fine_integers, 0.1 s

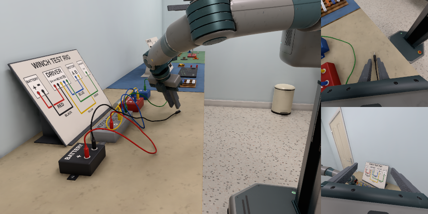R 591 -117 1267, 74 66 -7, 63 -73 -25, 128. L 564 107 848, -21 -51 -84, -92 39 -1, 21. Camera 410 1128 1187, 20 -93 -32, -98 -21 0
59133,-11727,126681,-18684,-4473,-15762,12800,56371,10653,84789,14487,-21906,4389,2050

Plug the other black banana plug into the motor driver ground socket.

59124,-11717,126683,-18682,-4480,-15775,12800,55663,9547,82699,14688,-21788,4438,2051
